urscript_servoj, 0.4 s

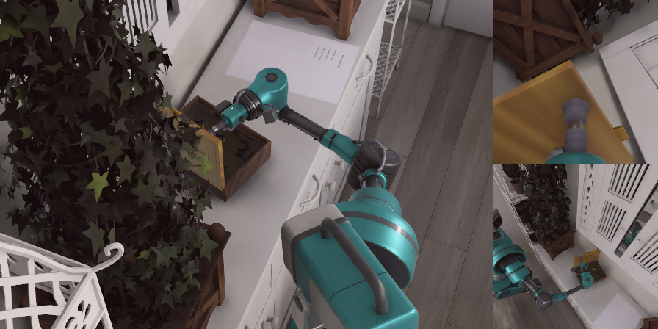R joints 21 60 14 74 -34 80 -165, 420 -420 215, 52 86 -5, 24 -9 97, 0. Torso joints 408. Camera 29 571 1539, 18 -57 -80, -96 -29 -1
servoj([0.3603, 1.0431, 0.2489, 1.2845, -0.5999, 1.4005, -2.8770])
rq_move(255)
set_torso([0.408])

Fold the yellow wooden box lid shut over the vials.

servoj([0.2194, 0.9637, 0.4530, 1.2795, -0.6051, 1.3297, -2.8902])
rq_move(0)
